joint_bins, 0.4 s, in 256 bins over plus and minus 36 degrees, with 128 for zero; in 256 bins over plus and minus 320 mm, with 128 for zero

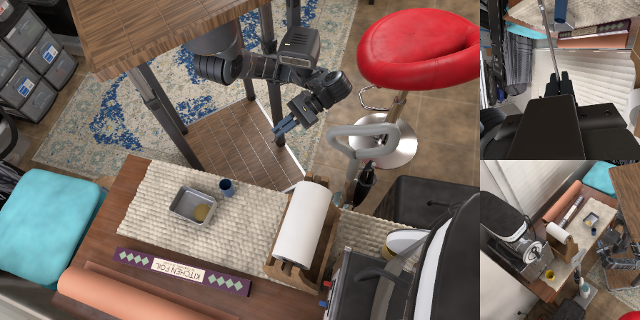R joints 54 -41 -93 136 53 102 40, 492 77 257, 2 -94 -34, 95 12 -28, 8. Torso joints 344. Camera 980 -122 1129, -47 5 -88, 42 89 -17

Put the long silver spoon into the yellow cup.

137 122 94 96 163 137 170 18 128
